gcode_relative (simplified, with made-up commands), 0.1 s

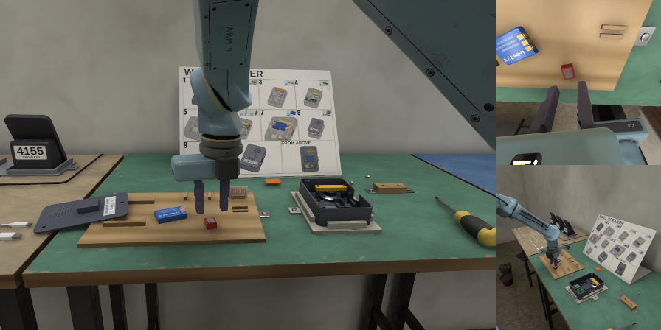R 564 125 854, 0 1 -100, 0 -100 -1, 30. Base. Camera 79 264 1091, 89 -34 -31, -35 -94 3

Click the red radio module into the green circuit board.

G91 G1 X0.0 Y0.7 Z-0.7 A-0.1 B0.0 C-0.2 S29.8
